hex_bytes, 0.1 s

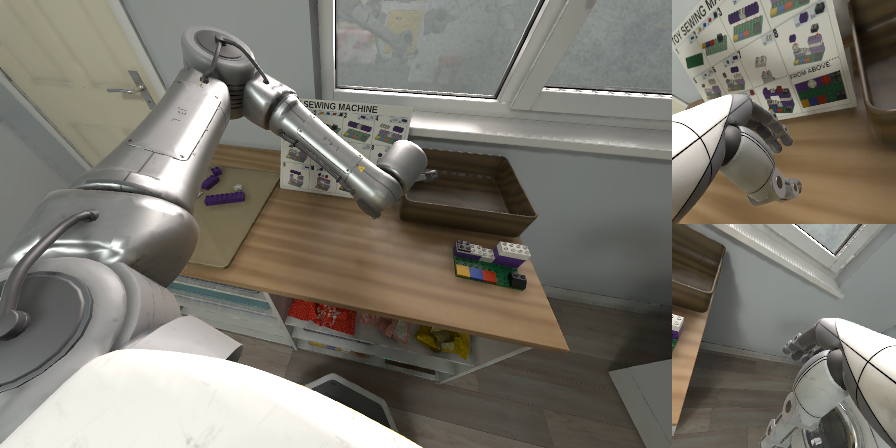R 594 286 105, 0 100 0, 63 0 78, 104, tips 9 -10 133, 25 112 135, 7 113 135, -11 113 131. L 98 444 462, 0 100 0, 33 0 -94, 42, tips 14 -21 134, 26 -80 135, 6 -80 135, -11 -44 71. Base. Head 24 48. Camera 534, 0 74 67, 100 0 0

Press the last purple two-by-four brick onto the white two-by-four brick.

80080080080080080000080080080080080080080080080080080080071572E7FA8027FD78298F800800800800800800800800800800800800800800800800800
